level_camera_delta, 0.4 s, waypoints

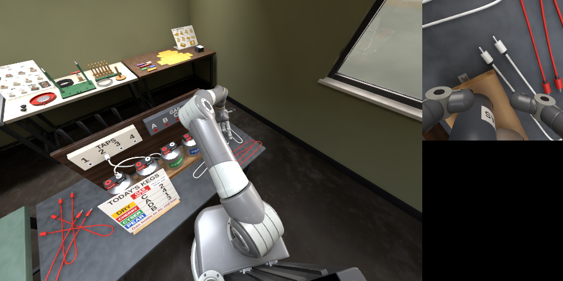R 75 738 715, 9 99 -6, 21 -8 -97, 39, tips 0 -32 158, 30 124 157, 0 30 160, -30 125 157. Base. Camera 1668, 0 77 64, 100 0 0

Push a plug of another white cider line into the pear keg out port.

R510612505501497500501t500500500i500501500m500501500r500499500
